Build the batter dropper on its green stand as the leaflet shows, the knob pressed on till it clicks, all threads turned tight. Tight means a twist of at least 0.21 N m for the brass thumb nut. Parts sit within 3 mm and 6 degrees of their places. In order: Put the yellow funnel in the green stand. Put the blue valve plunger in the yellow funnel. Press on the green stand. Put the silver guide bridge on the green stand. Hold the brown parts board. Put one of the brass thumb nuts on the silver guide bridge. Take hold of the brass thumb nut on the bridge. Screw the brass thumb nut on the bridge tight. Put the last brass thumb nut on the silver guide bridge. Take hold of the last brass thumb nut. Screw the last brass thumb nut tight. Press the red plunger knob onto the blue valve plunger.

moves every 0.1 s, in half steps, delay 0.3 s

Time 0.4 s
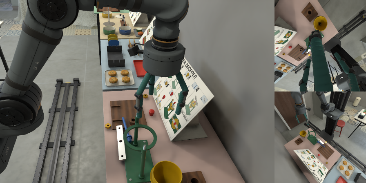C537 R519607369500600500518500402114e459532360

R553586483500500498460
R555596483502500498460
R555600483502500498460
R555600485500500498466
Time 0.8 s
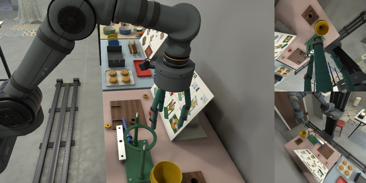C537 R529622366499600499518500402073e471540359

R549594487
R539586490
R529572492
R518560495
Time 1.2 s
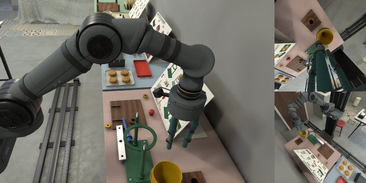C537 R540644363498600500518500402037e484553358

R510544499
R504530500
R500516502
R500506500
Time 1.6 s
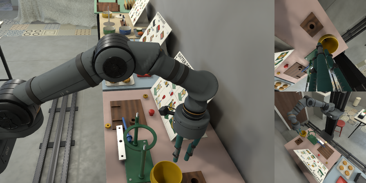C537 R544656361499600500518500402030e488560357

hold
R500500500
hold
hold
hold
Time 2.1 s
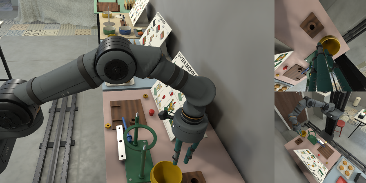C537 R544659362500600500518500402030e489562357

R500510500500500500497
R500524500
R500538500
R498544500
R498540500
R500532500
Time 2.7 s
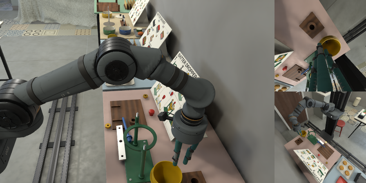C537 R544661362500600500518500402027e490563358

R502524500
R502516500
R500508500
hold
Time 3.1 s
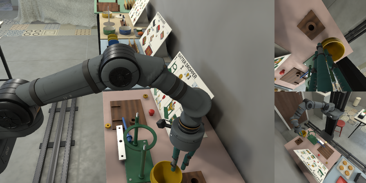C537 R543670362500600500518500402027e492567358

R500500500
hold
hold
R500500500500500500473
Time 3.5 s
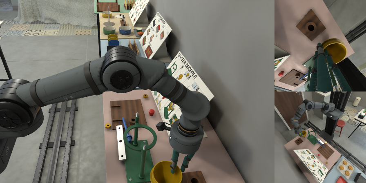C537 R543672362500600500518500402027e492569358

hold
hold
hold
hold
hold
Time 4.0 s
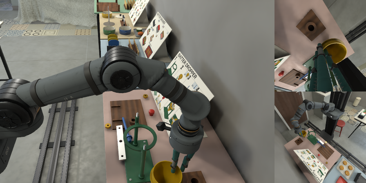C537 R543672362500600500518500402021e492569358

hold
hold
hold
hold
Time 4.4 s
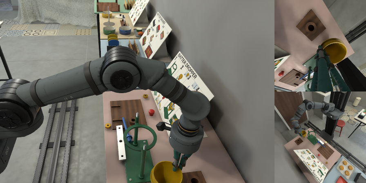C537 R543672362500600500518500402007e492569358

R500486500
R500468500
R498442500
R496420502
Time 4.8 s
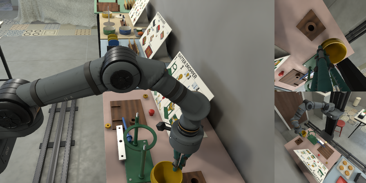C537 R543672362500600500518500402006e492569358

R496398506
R491384512
R483380519
R476384531
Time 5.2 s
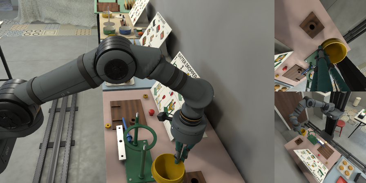C537 R543658362500600500518500402006e489562358

R463398550
R450416567
R437446585
R431476592
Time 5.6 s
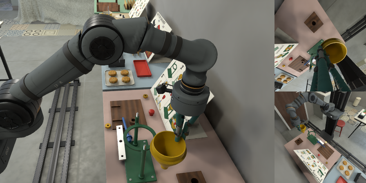C537 R540633367501600500518500402006e482551359

R435508588
R446536575
R461562552
R476578533
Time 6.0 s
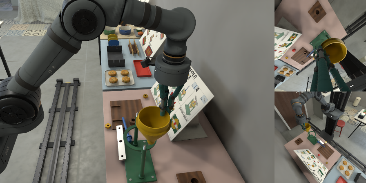C537 R527623385501600500518500402006e471541368

R489576515
R496564506
R500544500
R500528498
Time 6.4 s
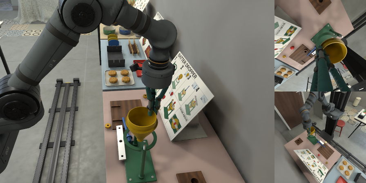C537 R519639395500600500518500402006e468541376

hold
R500502500
hold
R498500500
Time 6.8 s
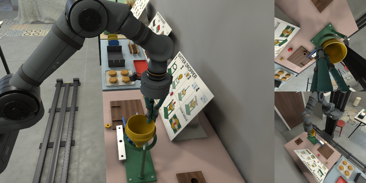C537 R519646395500600500518500402006e470543377

hold
hold
hold
R502512502
R502526502
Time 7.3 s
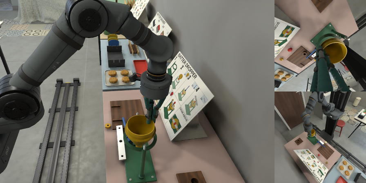C537 R519646395500600500518500402006e470543377

R502532502
R500532500
R500526500
R498520500
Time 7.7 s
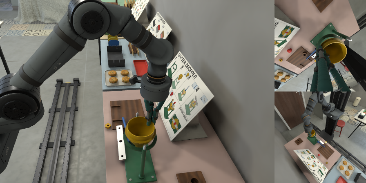C537 R519651396500600500518500402006e472545378

R498518500
R500516500
hold
hold
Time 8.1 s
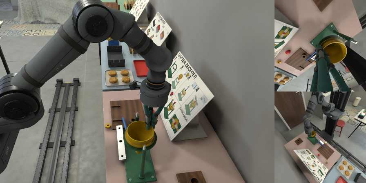C537 R519656396500600500518500402006e473547379

hold
R500502500502500500518
hold
hold
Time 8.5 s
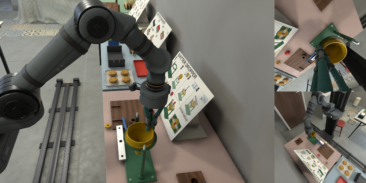C537 R519657396500600500518500402006e474548379

hold
hold
hold
hold
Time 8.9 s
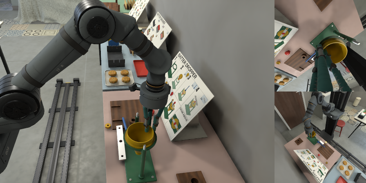C537 R519657396500600500518500402024e474548379

hold
R500488500500500500504
R500472500
R500452500
R500438500
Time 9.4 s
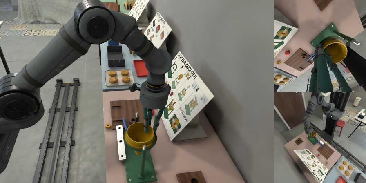C537 R519657396500600500518500402024e474548379

R500438500
R500448500
R500462500
R500474500
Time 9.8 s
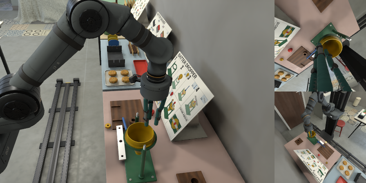C537 R519645396501600501518500402028e470542377

hold
R500498500
hold
hold
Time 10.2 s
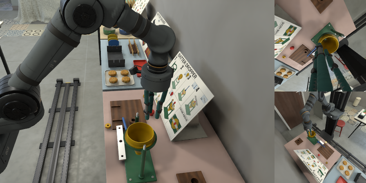C537 R519639395500600500518500402028e468541376

hold
B500506500
B500517500
B501529500
B501540500
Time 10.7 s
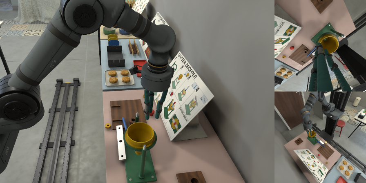C537 R519639395500600500518500402028e468541376

B501550500
B501557500
B501562500
B502565500
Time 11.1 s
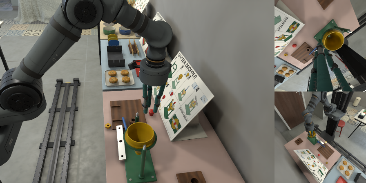C537 R517639406500600501518501402028e466541387

B502566500
B501564500
B501559500
B502553500
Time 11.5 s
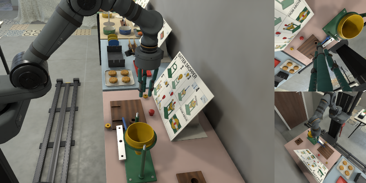C537 R513639436500600500518500402028e461541420

B501545500
B500536500
B501524500
B501512500
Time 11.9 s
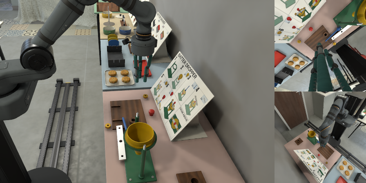C537 R509639461500600500518500402028e457541443

hold
hold
hold
hold
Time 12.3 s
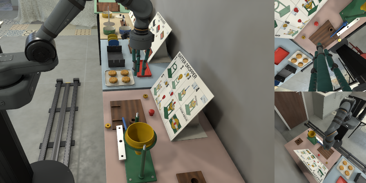C537 R507639470500600500518500402028e456541450

hold
hold
hold
R498492498498504496494
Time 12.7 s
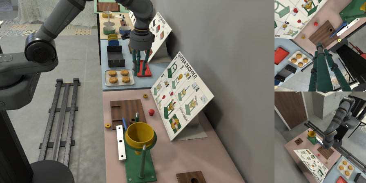C537 R507639469500600500518500402028e456541449

R496490494496510492500
R491502485493522486500
R485524475489532477500
R478550467484540473500
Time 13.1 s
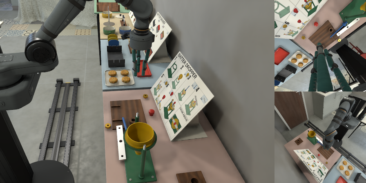C537 R507638469501600500517500401028e455540450

R472572460480544471500
R472578462476546473500e484524575
R470578466473546474500e487546589
R466580466469546474500e499568590
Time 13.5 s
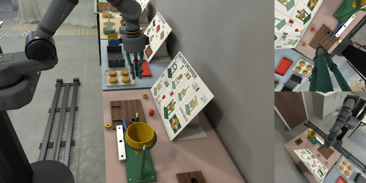C537 R504643464515598490495491401022e448536452

R466586458467546474500e513590583
R470588456465546478500e526608578
R474584460465544482500
R480574471469538484500
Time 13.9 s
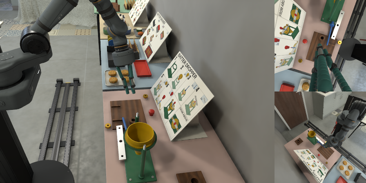C537 R497663455526589463455477414022e448549472

R485564479477530489500
R489550485484520493500
R494534492492510498500
R498520498
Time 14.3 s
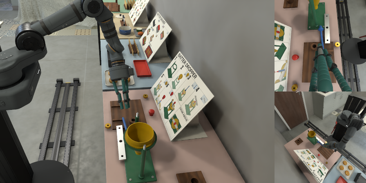C537 R492678448521577439431467435022e453567482

hold
R500502500
hold
hold
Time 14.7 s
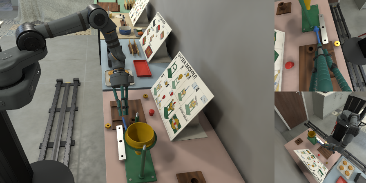C537 R490686446516571432424465445022e456579485

R500500500498500500500
hold
R500500500500500500500
hold
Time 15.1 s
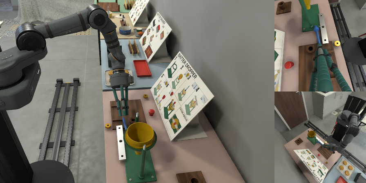C537 R490686446517571432424465445022e456579485

hold
hold
R500510494
R503520486
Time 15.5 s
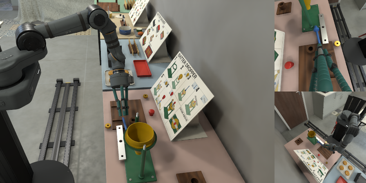C537 R490686446517571432424465445022e456579485

R503524482500498500500
R505522484
R503520486
R503516490
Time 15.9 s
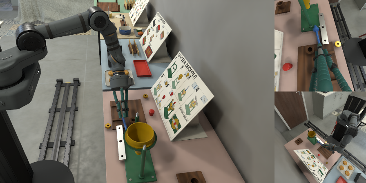C537 R490689444517571432424465445022e457581485

R502514492
R502512496
R502506498
R500502500
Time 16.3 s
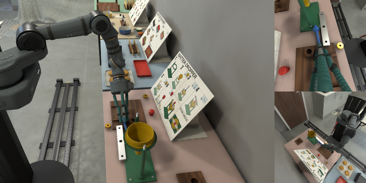C537 R491694441517571432425464444022e459585483

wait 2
R500502500500500500490
R500502500500500500490
R500502500500500500490
R500500500500500500484
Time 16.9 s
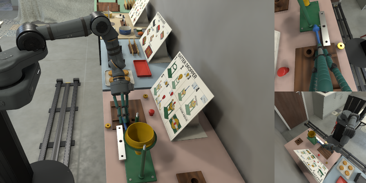C537 R491694440517571432425465444022e459586482

hold
hold
hold
hold
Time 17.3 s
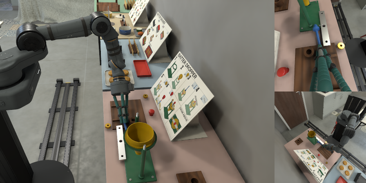C537 R491694440517571432425465444015e459586482

R500486500
R500468500
R498446500502500500500
R498426498504502502500
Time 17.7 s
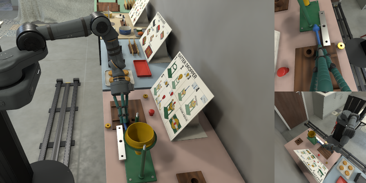C537 R491694440517571432425465444014e459586482

R498404498512506503500
R498390496518508505500
R499384490528512508500
R501386484537516510500
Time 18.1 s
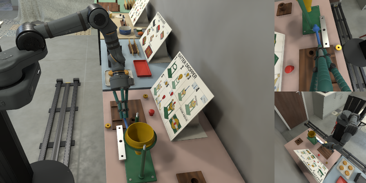C537 R491684441518572433425466443014e457575481

R505388474545518511500
R510392465550516509500
R515396453552518507500
R519402443552518505500
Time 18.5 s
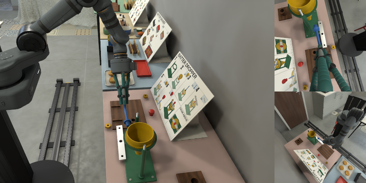C537 R491659439510585448422475443014e450548467

R524410433552518503500
R526418423552516501500
R529428414552516501500
R531438406550516499500
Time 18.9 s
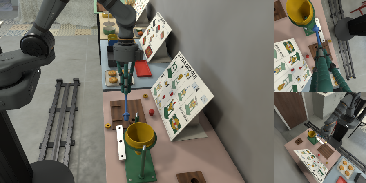C537 R494637429502598481416491447014e442532443

R534448402550516495500
R534460400550516493500
R531478408552516493500
R529498418553518491500
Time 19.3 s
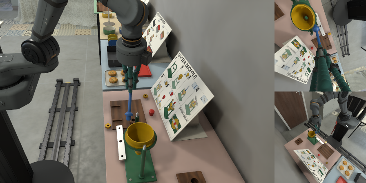C537 R499621412501598518410509457014e444531418

R526526431549518487500
R521550445545516487500
R514572465531512492500
R509586478518508495500
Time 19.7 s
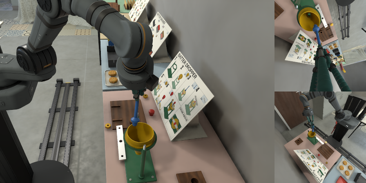C537 R505616392509585552407526475014e451539388

R507580490
R502564496
R500544498
R500530500
